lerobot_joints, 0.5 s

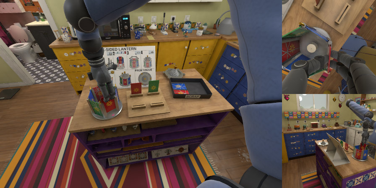R joints 128 12 -110 119 -62 30 -12, 566 80 160, -5 -2 -100, -88 -46 5, 0, tips 0 -10 175, 15 9 177, -15 9 177. Torso joints 573. Camera 138 -18 554, 72 -13 -68, -18 -98 0
{"j1.pos": 127.9, "j2.pos": 12.4, "j3.pos": -110.2, "j4.pos": 118.5, "j5.pos": -62.4, "j6.pos": 29.7, "j7.pos": -11.5, "grip.pos": 0, "thumb_x.pos": 0.0, "thumb_y.pos": -9.6, "thumb_z.pos": 175.4, "index_x.pos": 15.2, "index_y.pos": 9.3, "index_z.pos": 177.4, "middle_x.pos": -15.2, "middle_y.pos": 9.1, "middle_z.pos": 177.5, "t1.pos": 573.1}

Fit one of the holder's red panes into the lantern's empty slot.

{"j1.pos": 125.4, "j2.pos": 11.9, "j3.pos": -111.6, "j4.pos": 119.4, "j5.pos": -61.3, "j6.pos": 26.1, "j7.pos": -10.7, "grip.pos": 0, "thumb_x.pos": 0.0, "thumb_y.pos": 17.3, "thumb_z.pos": 159.6, "index_x.pos": 15.2, "index_y.pos": -12.8, "index_z.pos": 166.2, "middle_x.pos": -15.2, "middle_y.pos": -12.9, "middle_z.pos": 166.3, "t1.pos": 573.9}
